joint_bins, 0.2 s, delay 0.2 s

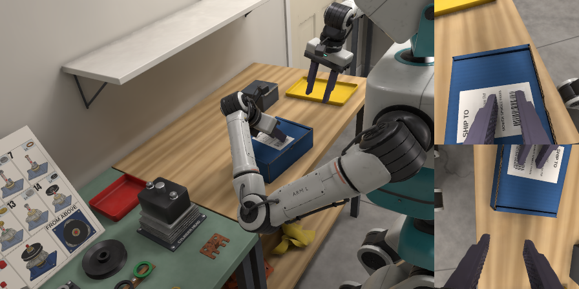R joints 110 43 -85 129 -82 96 4, 369 -149 181, 25 -3 -97, 96 -14 25, 50. L joints 50 23 -41 100 -98 90 -41, 441 -11 90, -8 -65 -75, -99 15 -2, 27. Torso joints 291. Base. Camera -83 849 761, 56 -61 -56, -79 -59 -15

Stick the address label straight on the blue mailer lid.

128 128 128 128 128 128 128 100 130 128 129 129 129 129 130 55 128 128 128 128
